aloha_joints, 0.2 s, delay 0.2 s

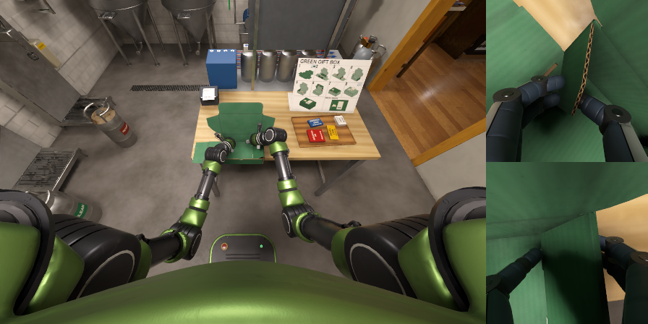R joints -10 13 93 32 -74 89, 649 -89 39, 50 -8 -86, -3 -100 7, 57, tips 0 -38 145, 12 33 147, -12 38 147. L joints -15 4 96 17 -37 128, 641 87 25, 57 12 -81, 58 -76 29, 0, tips 0 3 143, 12 -11 144, -12 -14 143. Torso joints 593. Base. Camera 97 -1 782, 50 0 -87, -1 -100 0
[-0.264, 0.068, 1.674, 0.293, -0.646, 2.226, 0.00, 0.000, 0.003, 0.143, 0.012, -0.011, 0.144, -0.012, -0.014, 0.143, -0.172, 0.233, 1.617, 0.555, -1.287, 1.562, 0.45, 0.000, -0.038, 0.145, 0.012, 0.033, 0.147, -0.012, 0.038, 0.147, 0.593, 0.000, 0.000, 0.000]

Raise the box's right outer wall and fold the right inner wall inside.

[-0.263, 0.068, 1.650, 0.300, -0.621, 2.224, 0.00, 0.000, -0.016, 0.132, 0.012, -0.005, 0.142, -0.012, 0.002, 0.139, -0.145, 0.239, 1.568, 0.598, -1.280, 1.490, 0.19, 0.000, -0.022, 0.143, 0.012, 0.020, 0.145, -0.012, 0.024, 0.145, 0.593, 0.000, 0.000, 0.000]
